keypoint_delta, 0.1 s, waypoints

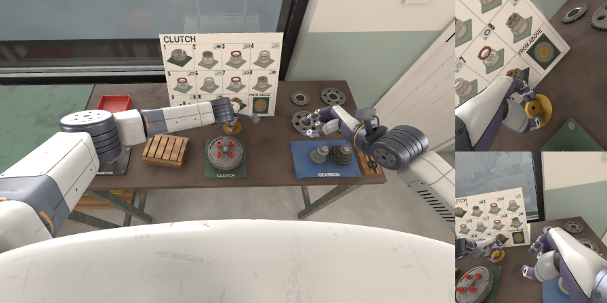R 229 489 346, -68 71 20, 29 0 96, 14, tips 15 26 124, 15 68 126, 6 43 74, -10 40 66, -21 39 59. L 19 669 484, 0 100 0, -24 0 -97, 38, tips 15 -22 124, 24 -75 125, 6 -75 125, -10 -40 65, -22 -39 59. Base. Head -1 62. Camera 691, 0 88 47, 100 0 0

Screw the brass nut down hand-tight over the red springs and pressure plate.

R500500500502500504499500496t500500500i500500500m500500500r500500500l500500500 L500503499501501508498500494t501494499i500503500m500503499r500500500l500500500 B500500500
